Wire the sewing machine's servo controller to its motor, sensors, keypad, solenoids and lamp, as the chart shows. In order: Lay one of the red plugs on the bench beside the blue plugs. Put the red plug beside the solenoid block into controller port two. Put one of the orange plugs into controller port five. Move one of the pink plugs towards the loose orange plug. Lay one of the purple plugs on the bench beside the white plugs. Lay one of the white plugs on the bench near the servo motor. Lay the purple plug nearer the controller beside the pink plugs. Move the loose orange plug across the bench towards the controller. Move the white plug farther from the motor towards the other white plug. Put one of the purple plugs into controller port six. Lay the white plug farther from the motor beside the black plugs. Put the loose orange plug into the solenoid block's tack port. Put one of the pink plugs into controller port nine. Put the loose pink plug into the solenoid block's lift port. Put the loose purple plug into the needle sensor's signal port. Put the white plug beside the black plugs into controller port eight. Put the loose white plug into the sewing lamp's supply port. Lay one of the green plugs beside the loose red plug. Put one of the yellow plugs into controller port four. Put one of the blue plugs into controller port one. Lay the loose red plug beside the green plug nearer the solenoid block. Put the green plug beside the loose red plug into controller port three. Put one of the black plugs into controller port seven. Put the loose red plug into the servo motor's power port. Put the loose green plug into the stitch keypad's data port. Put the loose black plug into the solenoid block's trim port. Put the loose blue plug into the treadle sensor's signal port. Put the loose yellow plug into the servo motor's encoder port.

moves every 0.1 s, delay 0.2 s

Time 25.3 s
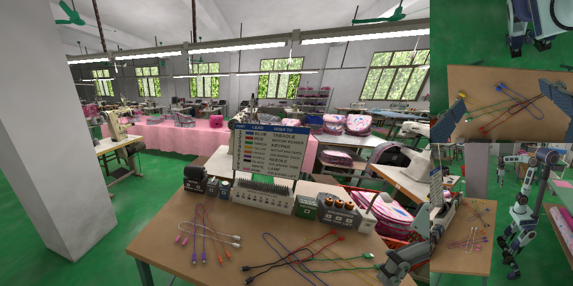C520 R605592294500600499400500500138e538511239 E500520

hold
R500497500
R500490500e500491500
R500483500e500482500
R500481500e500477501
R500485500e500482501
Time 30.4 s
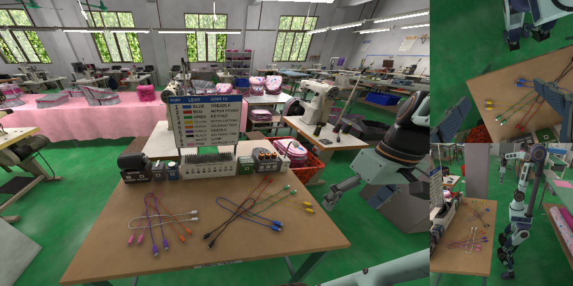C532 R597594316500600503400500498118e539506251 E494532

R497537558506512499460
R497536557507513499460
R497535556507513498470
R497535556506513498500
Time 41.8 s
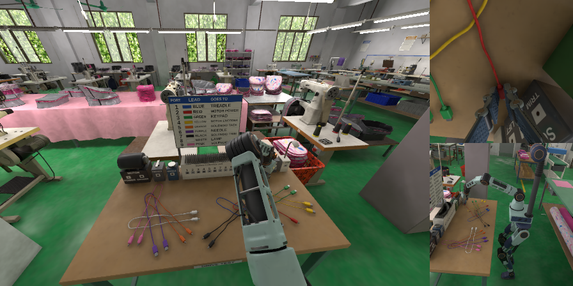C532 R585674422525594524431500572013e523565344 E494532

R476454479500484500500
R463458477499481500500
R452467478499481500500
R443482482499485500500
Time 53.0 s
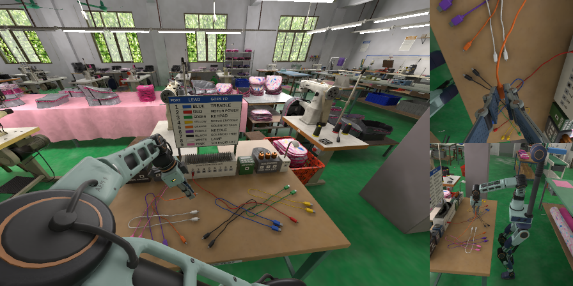C532 R476628357531594514458501591013e464535265 E494532

R521510546501457500500
R520513546501459500500
R519518547502461501500
R516524546502464501500e532494549
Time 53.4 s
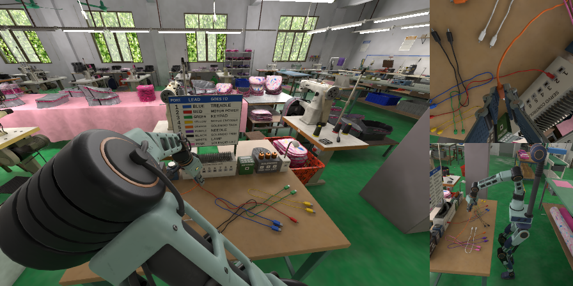C532 R484631374520594528416501555013e473528274 E494532

R514530546501468501500e527504553
R511537544501473500500e527513557
R508539539501480501500e524518553
R504536533501487501500e518521544
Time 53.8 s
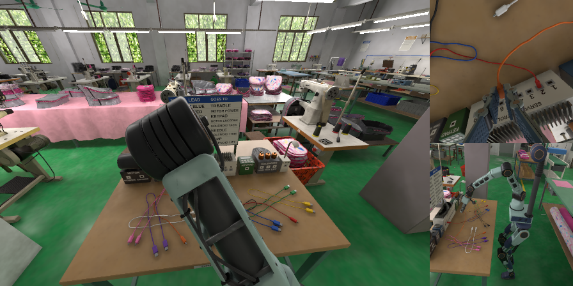C532 R490642394503594535400501507013e486526295 E494532

R500530525500493501500e511520534
R499525519500497501500e505518524
R499515510
hold
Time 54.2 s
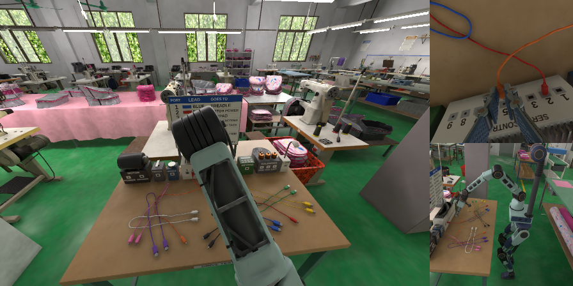C532 R491656407497594535401501489013e493535314 E494532

hold
hold
hold
hold
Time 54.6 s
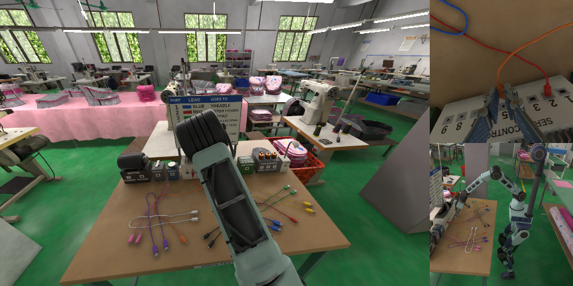C532 R491659409496593535401500489013e494537317 E494532

R503502509
R505503517
R504505517
R501505513
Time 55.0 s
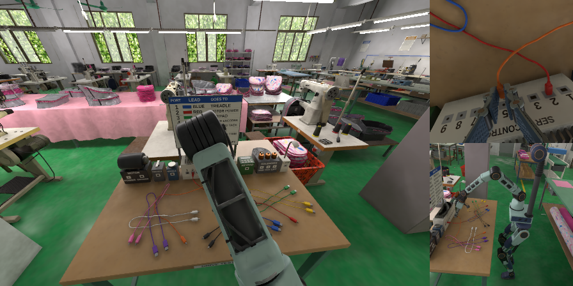C532 R492659413496594535401500489013e494540319 E494532

R499504510501499500500
R499502509
R500501509
R498500511
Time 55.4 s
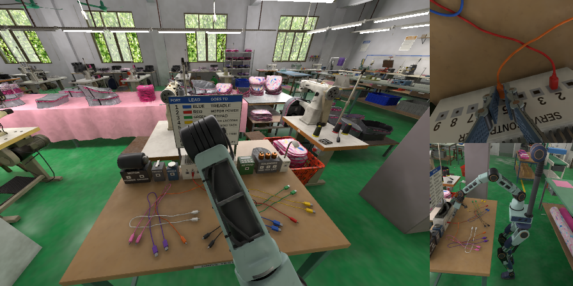C532 R492661417496593536401500488013e494543322 E494532

R498500512
R498500513
hold
hold
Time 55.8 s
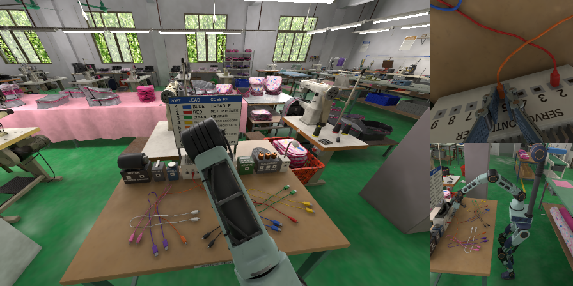C532 R492661420496594534401500488013e494545325 E494532

hold
hold
hold
hold
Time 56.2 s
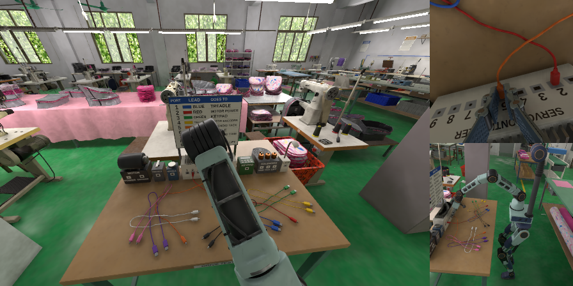C532 R492661420496594534401500488013e494546325 E494532

hold
hold
hold
hold
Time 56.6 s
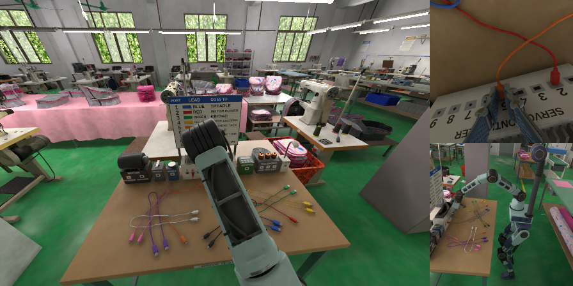C532 R492661420496594534401500488013e494546325 E494532

hold
hold
hold
hold
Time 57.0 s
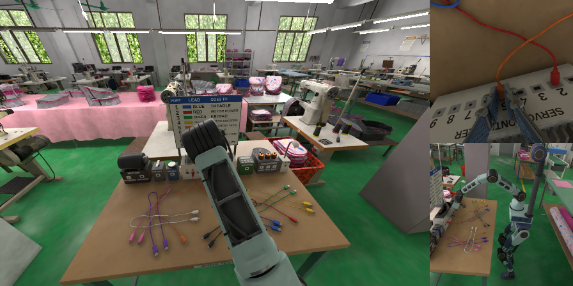C532 R492661420496594534401500488013e494546325 E494532

hold
R499500503
R500500498
R500500497
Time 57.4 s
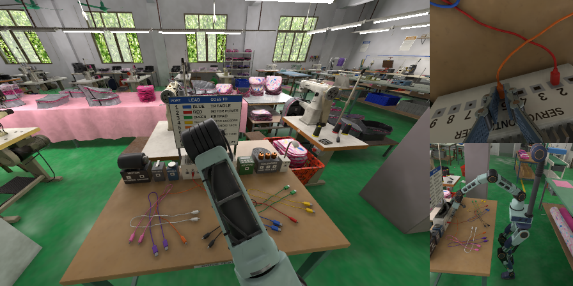C532 R492661420496594534401500488013e494546325 E494532

hold
hold
R500499498499500500510
R500499498499500500508
hold
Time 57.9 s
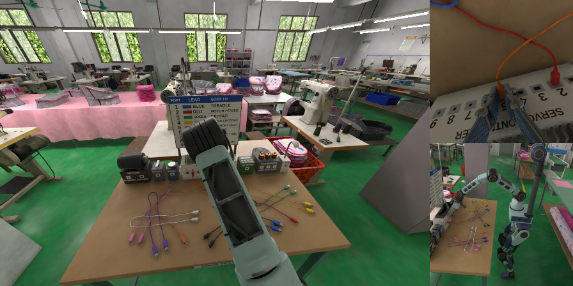C532 R492661420496593536401500488013e495544324 E494532

R500500499
R501494496
R501482490
R498471482500497500509
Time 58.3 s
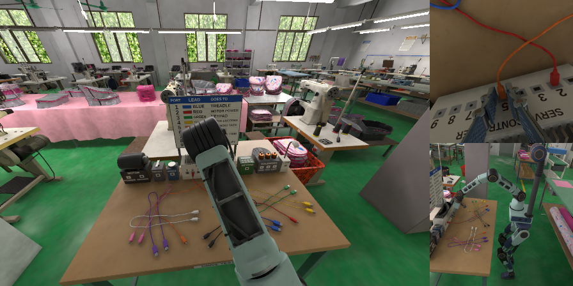C532 R492661419496594535401500488021e495543323 E494532

R494467474500492500500
R485474468500482500500
R472488464499470500500
R465499463499462499500e523484492
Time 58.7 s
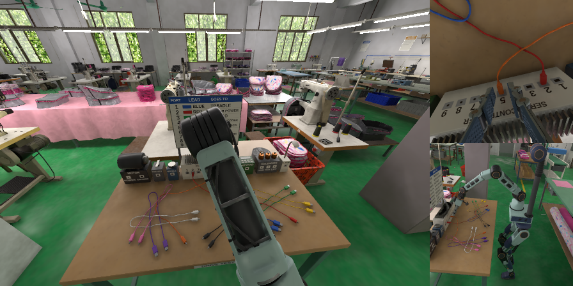C532 R491650412494593536401500483030e497534316 E494532

R463502463499460499500e520490496
R462502462499460500500e518493500
R462502462499460501500e515497503
R462502462499459501500
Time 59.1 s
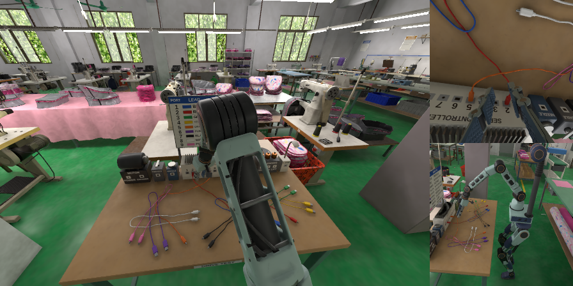C532 R478648396478593528423501436030e506526311 E494532

R462502462499459500500
R462502462499459500500
R462502462499460500500
R463502462500460500500
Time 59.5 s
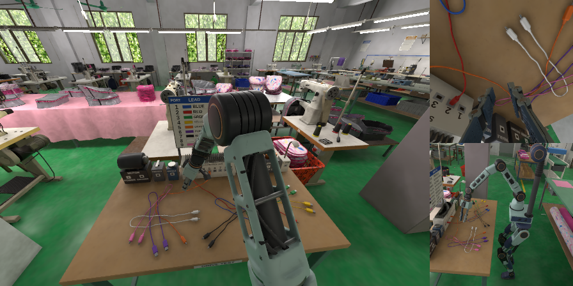C532 R462648379467594510473501404030e511525312 E494532

R463502461500460501500
R463504461499460501500
R464506462499460500500e478516508
R464508462500460500500
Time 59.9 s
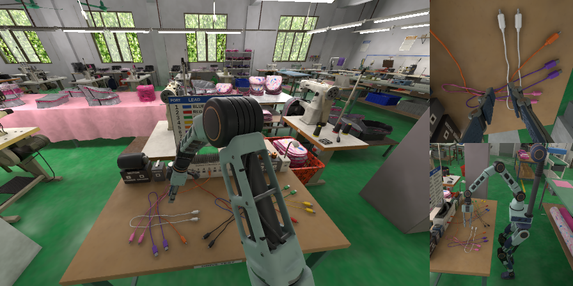C532 R446649363467594489533500405030e508528315 E494532

R464510462500461500500
R465511463500462501500
R464512463500461501500
R469510467500466500500
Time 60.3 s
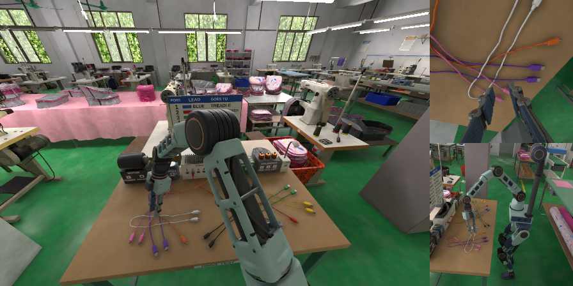C532 R430652346480594472580500441030e497536318 E494532

R477508475500475500500
R487504486500486501500
R495502495500494501500
hold
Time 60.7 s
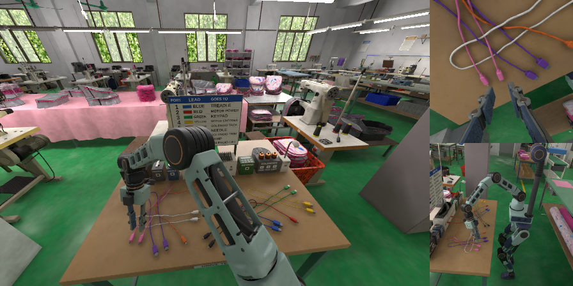C532 R417656333496594466599499486030e485546319 E494532

R500500500
hold
R502506500505501499500
R504518500514502498500
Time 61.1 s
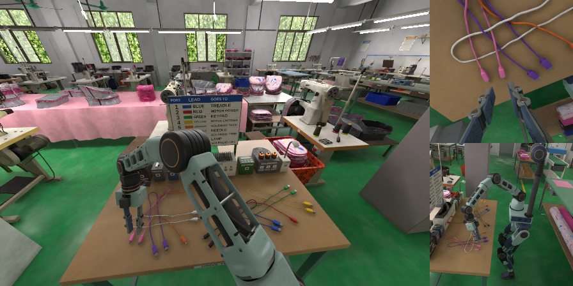C532 R416657331497594466600500492030e484547319 E494532

R505525499517502498500
R504525499513502499500
R503523501508501500500
R502521500504500500500
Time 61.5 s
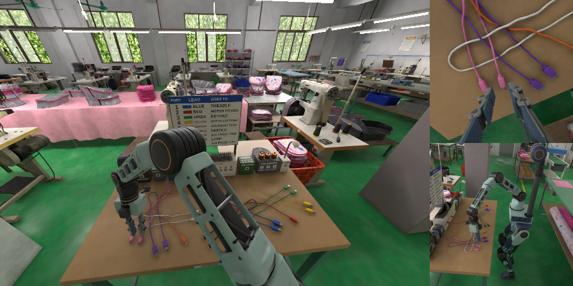C532 R417665331499598483599500490030e481543313 E494532

R501515500
hold
hold
R500500500
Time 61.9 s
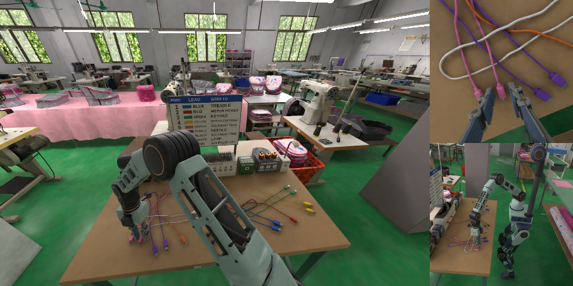C532 R418673331499599488599500489030e478545312 E494532

hold
R500500500500500500470
hold
hold
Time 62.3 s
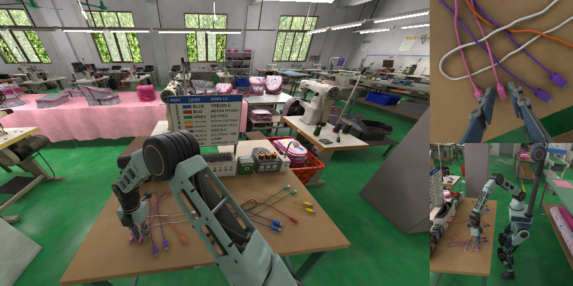C532 R418673332498599488599500489030e478545312 E494532

hold
hold
hold
hold
